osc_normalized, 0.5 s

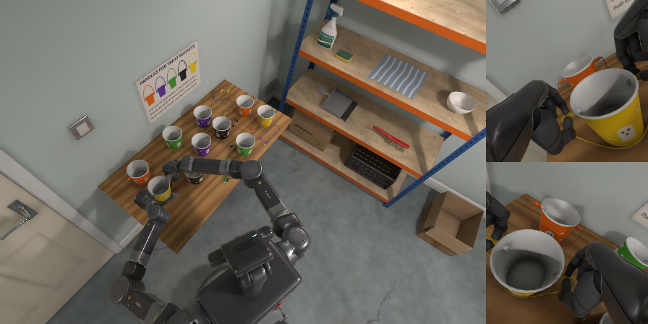R 666 -36 873, -4 19 -98, 97 24 0, 0, tips 17 36 106, 19 54 108, 6 45 63, -10 43 56, -22 41 51. L 635 102 874, 39 -5 -92, -90 -21 -37, 0, tips 18 -36 107, 19 -54 109, 7 -45 63, -10 -43 56, -22 -42 51. Base. Camera -36 133 2143, 38 -36 -85, -60 -79 7

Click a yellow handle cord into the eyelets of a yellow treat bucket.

[-0.001, -0.002, -0.002, 0.000, 0.000, 0.000, 1.00, 0.001, 0.009, -0.004, 0.002, -0.007, -0.009, 0.000, 0.000, 0.000, 0.000, 0.000, 0.000, 0.000, 0.000, 0.000, 0.003, -0.006, -0.001, 0.000, 0.000, 0.000, 0.99, -0.002, -0.008, -0.004, 0.001, 0.010, -0.009, 0.000, 0.000, 0.000, 0.000, 0.000, 0.000, 0.000, 0.000, 0.000, 0.000, 0.000, 0.000]
